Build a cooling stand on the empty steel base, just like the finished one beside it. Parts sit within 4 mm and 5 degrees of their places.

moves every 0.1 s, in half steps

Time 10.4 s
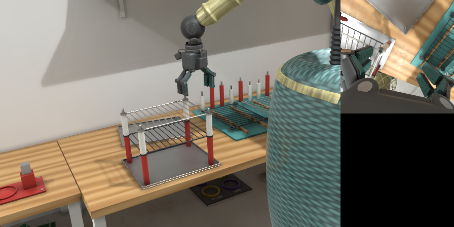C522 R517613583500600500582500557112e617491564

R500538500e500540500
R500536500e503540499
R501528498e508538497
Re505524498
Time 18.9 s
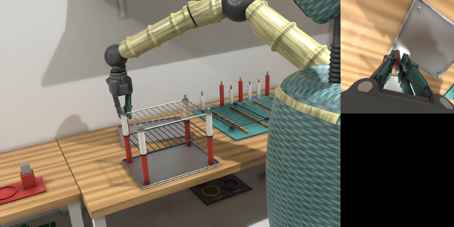C522 R446634594502600501592498540015e554535565

R501518481
R501520492
R501522498
R502522501
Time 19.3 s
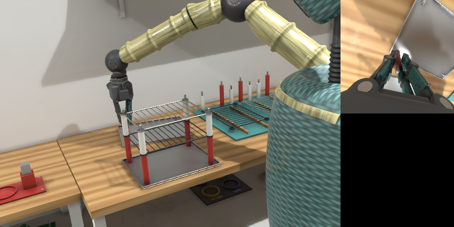C522 R446639592501600501592499540015e553535564

R500522500
R501520498
R501512498
hold
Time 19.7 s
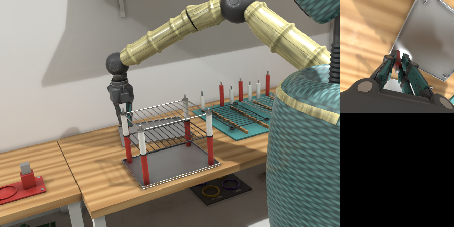C522 R446641592501600501592499540016e553536564

R500510500
hold
R500510500501500498523
hold
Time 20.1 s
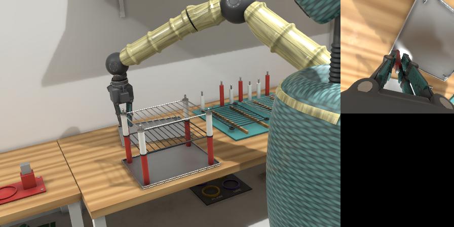C522 R446641592501600501592499540019e553536564

hold
hold
hold
R501498498
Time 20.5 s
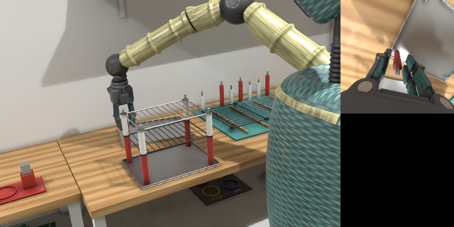C522 R446642592502600501592498540039e552537564

hold
hold
hold
hold
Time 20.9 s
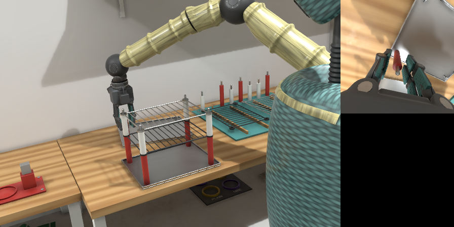C522 R446642592502600501592498540039e552537564

R500480500
R502456501
R510430506e523476501
R523420518
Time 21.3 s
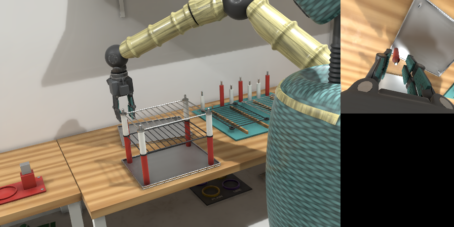C522 R447631593502600501592498540039e555533564

R548438541
R569468557
R583488567
R586496568e569482542
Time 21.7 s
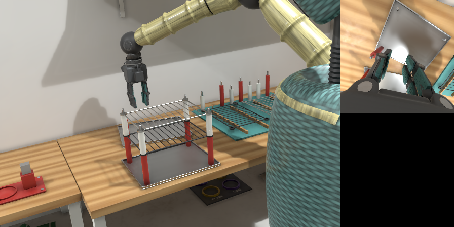C522 R463625605502600501592498540039e567526568

R585498568e569486542
R585500568e565488538
R585500568e564490533
R585498568e565492531
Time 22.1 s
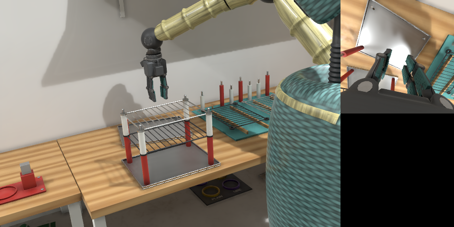C522 R481625620501600501592498540039e583523577

R584498569e563496531
R584500569e562498528
R585500568e562500528
R585500568e563500526
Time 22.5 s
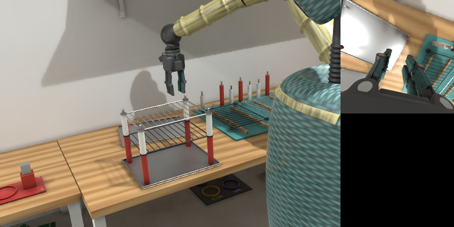C522 R500625635501600500592498540039e597523583

R583498567e561502525
R583498567e559506525
R583498567e558508522
R585500568e558508522
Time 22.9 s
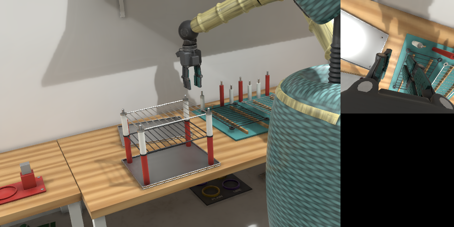C522 R518625650502600501592498540039e611524589

R585500568e556510521
R585500568e554512520
R583500567e552514520
R581498566e551516517
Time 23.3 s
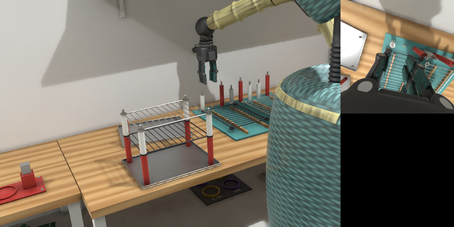C522 R537625665501600500592498540039e624526593

R580500563e547518517
R575500559e541516515
R557500545e530512510
R537500531e518510508
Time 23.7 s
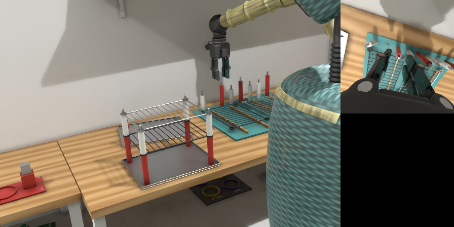C522 R551625677501600500592499540039e633530597

R518498514
hold
hold
hold
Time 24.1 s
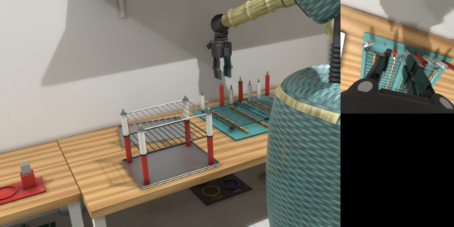C522 R553625678502600501592498540039e634531597

hold
hold
R494518498
R489536495
R491552496
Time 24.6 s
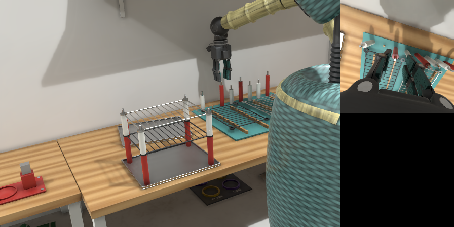C522 R552629677502600500592498540039e633532598

R496556498
R501550498
R500536500e500516511
R500516500
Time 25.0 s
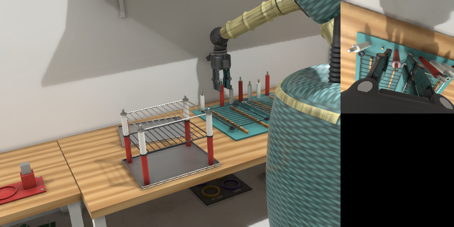C522 R551639677502600500592498540039e631535600

R501504498
hold
R498500499500500500461
hold
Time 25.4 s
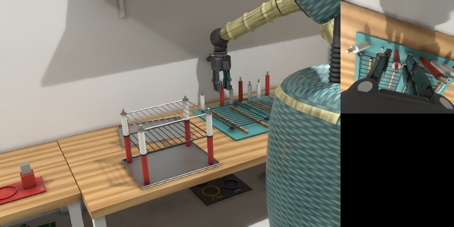C522 R552640677502600501592498540035e631536601

hold
R501498498
hold
hold
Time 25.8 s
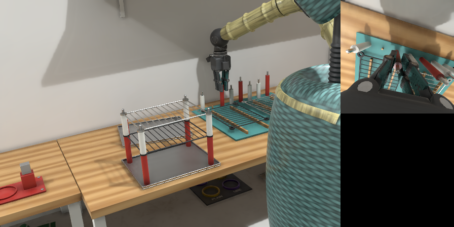C522 R551640677502600500592498540016e632536601

R500478500
R501458498
R504444484
R509442467
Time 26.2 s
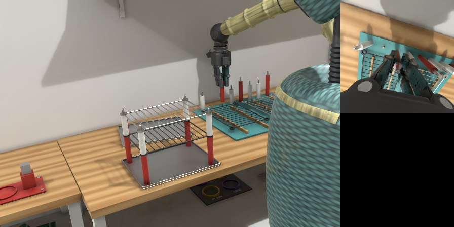C522 R552633676502600501592498540016e633532598

R508456438e533460468
R500476418e531460467
R462492424e492472477
R422498444498498499500e450486490
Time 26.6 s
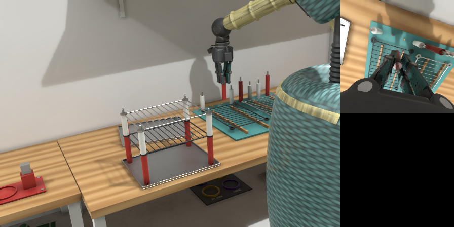C522 R550626661501600501592498540015e637524592

R398506464e423500498
R394506473e417508502
R399504478e419512501
R396504479e418516500
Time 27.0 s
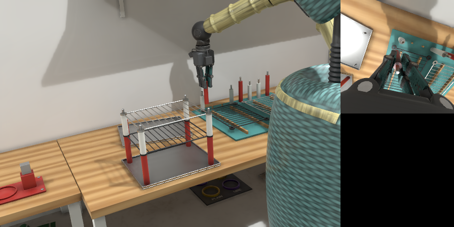C522 R528628655503600500591498541015e619525591

R392506479e415520497
R393506477e415522495
R395506476e416524493
R396504479502498501500e416526493
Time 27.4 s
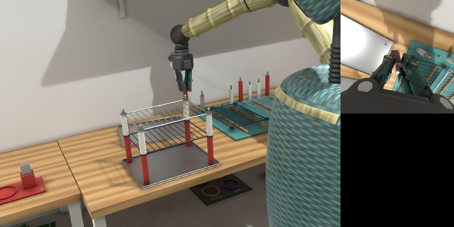C522 R505629650503600500591498541015e600530590

R396504479
R396506479
R394506478
R396504479
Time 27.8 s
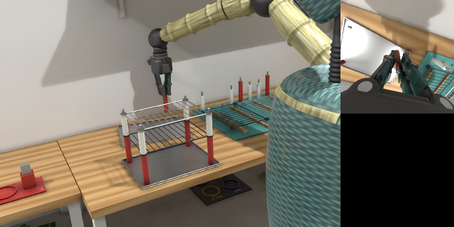C522 R482630646503600500591497541015e580537588

R396506479e417552485
R396506479499498502500
R396506479
R399506478
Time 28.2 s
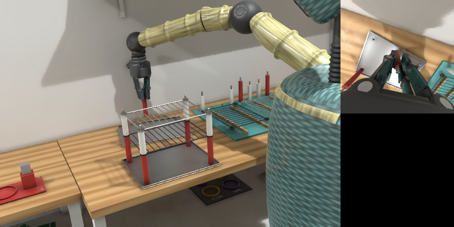C522 R459631641502600500591498542015e561550583

R402506476
R408504481
R428504485
R450504490
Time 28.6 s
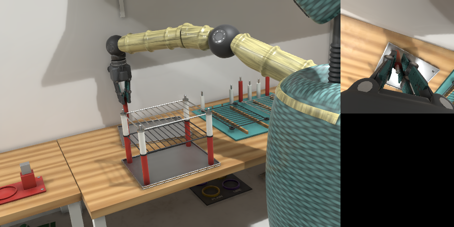C522 R439633637502600500591498542015e542568575

R477500497
hold
R502498501
hold
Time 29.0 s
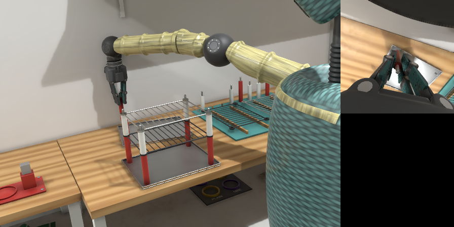C522 R436633636502600500591498542015e538573574

R501502498
R502508490
R503516482
R502518484
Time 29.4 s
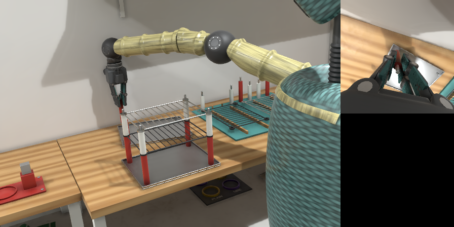C522 R436635634502600500591498542015e539570574

R499518491
R499522497
R500524500
R502522501
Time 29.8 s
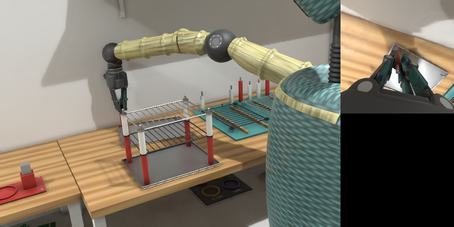C522 R436639633502600500591498542015e540570575

R500518500
R501510498
hold
hold
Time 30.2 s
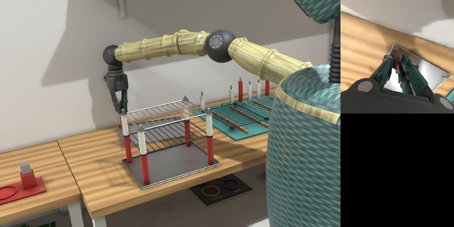C522 R436641633501600501591498542015e540570575

hold
R500506500501498498523
hold
hold
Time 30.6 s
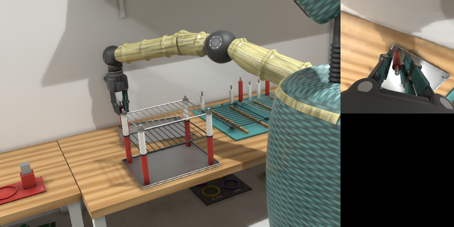C522 R436642634502600501590498543038e540571575

hold
hold
hold
hold
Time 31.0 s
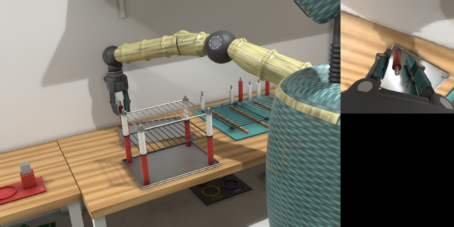C522 R436642633502600501590498543039e540571575

R501496498
R501480498
R502458501
R511432505e514476504
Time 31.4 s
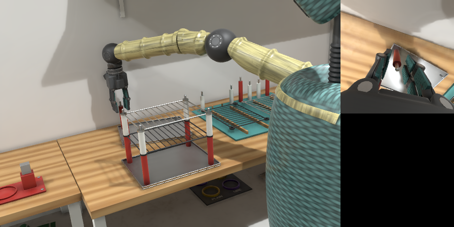C522 R437638633502600501590498543039e540569574

R528420510e528456510
R560438523
R586464533
R601484540
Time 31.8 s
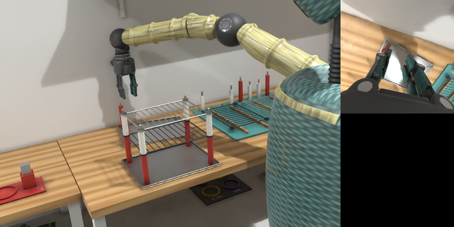C522 R448625638502600501590498543039e552555578

R601496540498502499500
R599498539
R599498539e588458534
R603498538500500500500
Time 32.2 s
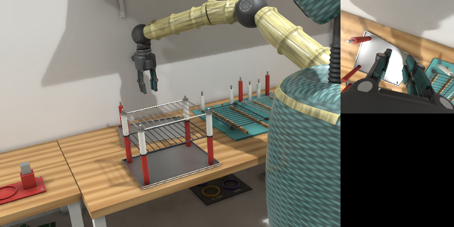C522 R470624646502600501591498542039e571543586

R602498540
R601498540
R599496537
R601498538500502500500e580478520
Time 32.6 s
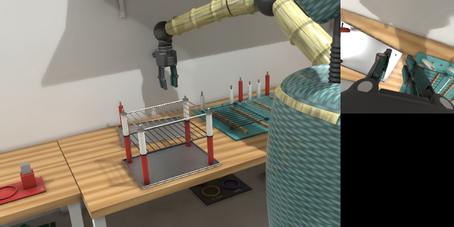C522 R493624655502600501591498542039e589535590

R602498540e582484521
R602498540e579486518
R599498539e574488514
R597498538e571492512
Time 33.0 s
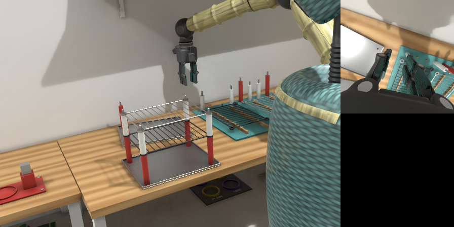C522 R515624664501600501591499542039e607532594

R601498538499502497500e573494511
R602498540e573496511
R601498540e572498508
R599498537e571500506
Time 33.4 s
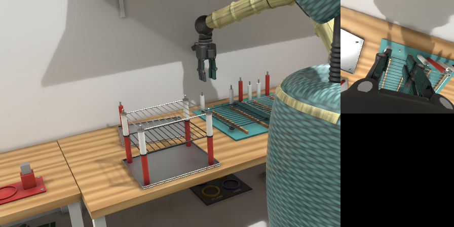C522 R537624672502600500591498541039e623531597

R599498537e570500503
R601498538e568504504
R599498539e566506503
R597498538e564508503
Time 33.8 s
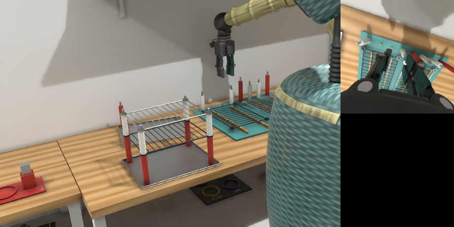C522 R559624681502600500591498541039e639532598

R589498535e556508501
R569498527e541506500
R545498517501502498500e529504499
R521498507e513502499
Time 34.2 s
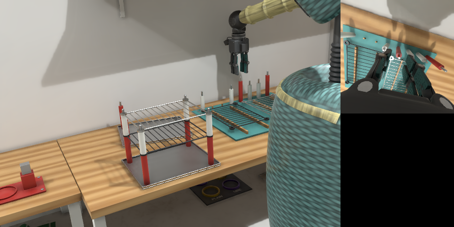C522 R575623687502600500591498540039e649533598

Re503500499
hold
hold
hold
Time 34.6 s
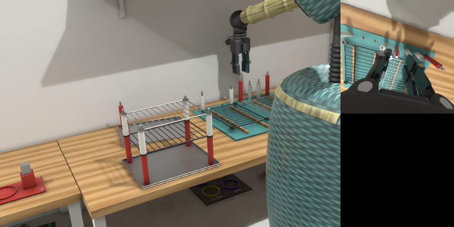C522 R576623687502600500592498540039e649533598

R498520499
R497542501
R499556502
R499560502
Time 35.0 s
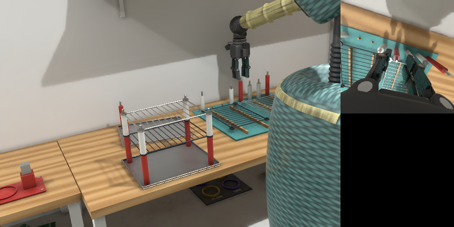C522 R576631688502600500592498540039e648536600

R500550500
R498538499
R498518499
hold
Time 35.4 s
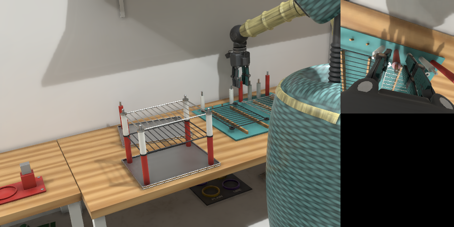C522 R576640688502600500592498540039e647538602

hold
R501498498500500500461
hold
hold
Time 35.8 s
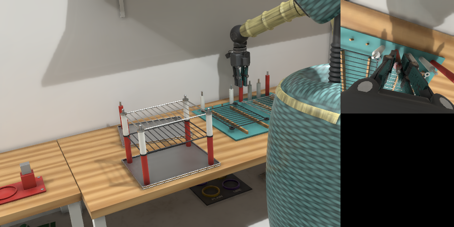C522 R576640688502600500592498540016e647538602

hold
hold
hold
R498478499e508498497
R500456496e511488489
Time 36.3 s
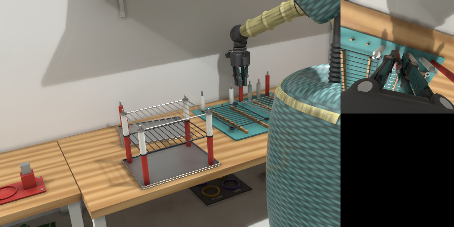C522 R576638688502600500592498540016e648538602

R505442483
R511442463
R512458434
R505478409500500500500
